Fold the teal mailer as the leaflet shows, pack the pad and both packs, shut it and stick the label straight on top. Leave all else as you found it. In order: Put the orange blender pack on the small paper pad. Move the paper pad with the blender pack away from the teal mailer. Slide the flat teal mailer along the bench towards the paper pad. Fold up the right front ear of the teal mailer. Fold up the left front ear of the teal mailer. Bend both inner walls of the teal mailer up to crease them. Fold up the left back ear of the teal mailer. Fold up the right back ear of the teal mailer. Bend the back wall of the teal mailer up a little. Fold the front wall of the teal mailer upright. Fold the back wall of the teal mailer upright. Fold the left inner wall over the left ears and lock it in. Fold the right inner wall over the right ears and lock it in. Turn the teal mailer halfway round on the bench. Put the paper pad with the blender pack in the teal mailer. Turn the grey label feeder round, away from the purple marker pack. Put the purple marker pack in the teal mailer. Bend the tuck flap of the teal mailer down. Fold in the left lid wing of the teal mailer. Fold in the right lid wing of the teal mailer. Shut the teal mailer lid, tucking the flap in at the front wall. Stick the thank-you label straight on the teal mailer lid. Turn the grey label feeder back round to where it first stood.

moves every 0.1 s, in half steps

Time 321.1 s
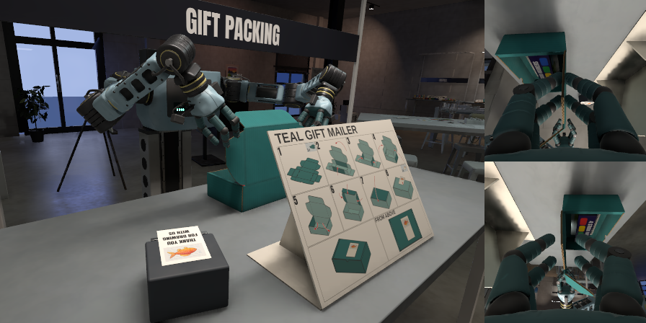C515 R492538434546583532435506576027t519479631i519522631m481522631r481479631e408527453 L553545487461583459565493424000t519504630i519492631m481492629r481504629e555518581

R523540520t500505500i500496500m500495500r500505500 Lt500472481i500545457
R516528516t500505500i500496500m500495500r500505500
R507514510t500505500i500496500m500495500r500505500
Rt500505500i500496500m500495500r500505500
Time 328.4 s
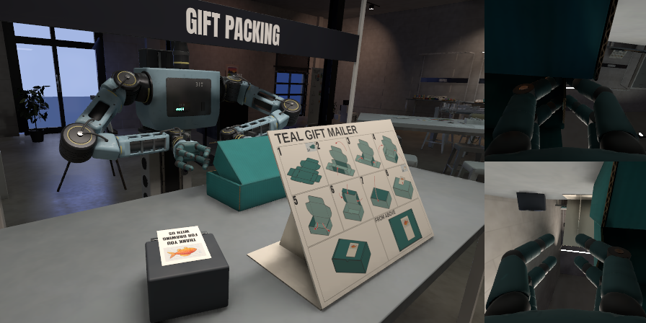C515 R471562462548510413587504548027t519478631i519522631m481521631r481479631e384552464 L528563499570508429570509570000t519505630i519493630m481492629r481504629e551536578

R507462413578514541500t500494500i500506500m500507500r500494500
R511440437594482536500t500482500i500518500m500519500r500482500
R510424464601452524500t500476500i500525500m500525500r500475500
R514418495598428513500
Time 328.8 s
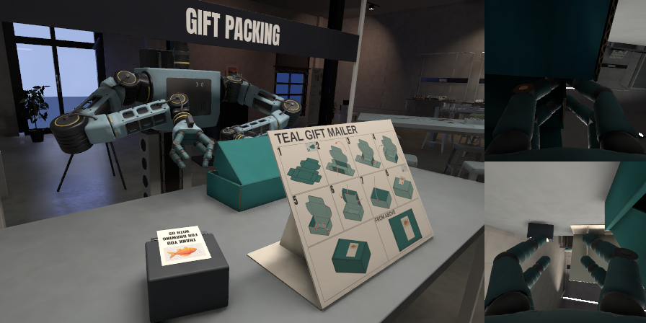C515 R471558447535557426589506546048t519467631i519531631m481531631r481469632e382542459 L529563499570508429570509570000t519505630i519493630m481492629r481504629e551536577

R525418519593416505500i500512500
R546422544584406503500
R566430559572400507500
R585444576554396516500
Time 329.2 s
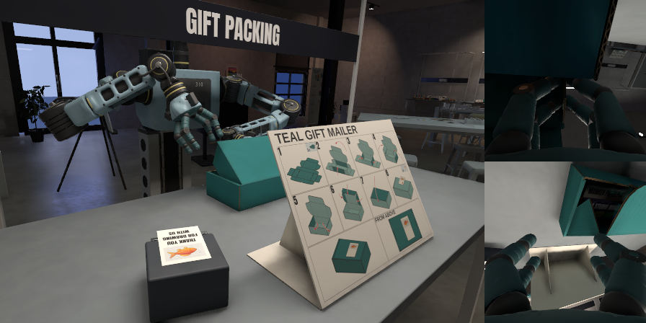C515 R478544453553585495552473581077t519453631i519547631m481547631r481453631e383535456 L528563499570508429570509570000t519505630i519493630m481492629r481504629e551536578

R595456588533396524500
R598468598512398528500e679444493
R591478600493402529500e663412506
R583492594481408525500e638396518
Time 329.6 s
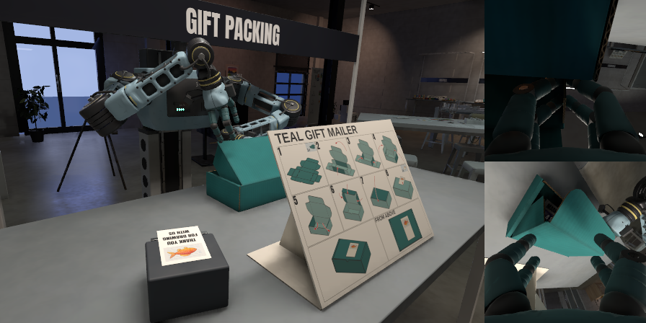C515 R494538469528590533502465594077t519453631i519547631m481547631r481453631e413527454 L529563499570508429570509571000t519505630i519493630m481492629r481504629e551536577

R573502583471416522500e621394529
R562516574466422518500e603402542 Lt500472481i500544456m500538465r500463468
R554524565463428513500e590426548 Lt500478487i500537470m500532476r500470478
R545534556462432509500e577448550 L502496499502504499500t500492497i500515493m500512494r500489494
